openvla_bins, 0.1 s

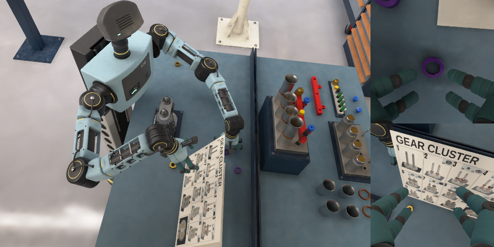R 16 131 1052, 47 39 79, 20 83 -53, 70, tips 19 -43 130, 19 43 131, -19 43 131, -19 -42 131. L 207 123 1412, -3 55 83, -100 -7 1, 38, tips 18 27 112, 19 -27 111, -19 -27 112, -19 27 112. Base. Camera 2113, 3 -55 -83

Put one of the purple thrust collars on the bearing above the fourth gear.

128 128 128 128 128 128 160 128 128 128 128 128 128 128 128 128 128 128 128 128 130 132 128 128 128 79 128 126 126 128 131 126 128 130 127 128 126 127 128 128 128
